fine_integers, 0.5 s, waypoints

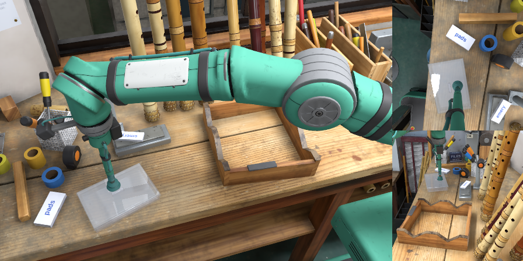R 375 674 875, 0 0 -100, 96 29 0, 0. Camera -138 619 1572, 66 -19 -73, -28 -96 0
37475,67396,87503,18688,25251,49,0

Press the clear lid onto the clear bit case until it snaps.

37420,67409,87321,18630,25353,40,4000
